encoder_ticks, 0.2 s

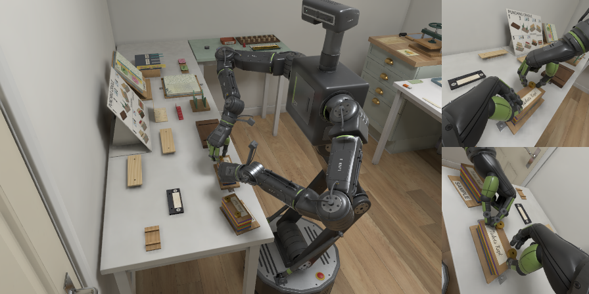R joints 88 38 -110 124 41 -54 67, 402 -48 80, 0 -1 -100, 79 61 -1, 28, tips 15 25 125, 24 68 125, 6 68 125, -10 40 65, -21 39 59. L joints 49 55 -77 117 70 -27 46, 379 43 78, -29 -64 -71, -91 42 0, 0, tips 16 -40 124, 23 -50 125, 5 -43 119, -10 -41 60, -21 -40 55. Torso joints 474. Base. Camera 636 999 927, -18 -78 -60, -98 21 1
3044,2483,796,3459,2513,1432,2809,28,15,25,125,24,68,125,6,68,125,-10,40,65,-21,39,59,2611,2673,1173,3385,2849,1735,2575,0,16,-40,124,23,-50,125,5,-43,119,-10,-41,60,-21,-40,55,474,0,0,2048

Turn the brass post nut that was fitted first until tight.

3142,2487,694,3407,2679,1658,2528,27,15,26,125,24,68,125,6,68,125,-10,40,66,-21,39,59,2602,2669,1164,3375,2848,1738,2565,0,15,-44,123,23,-48,124,5,-50,124,-10,-40,61,-21,-40,55,472,0,0,2048
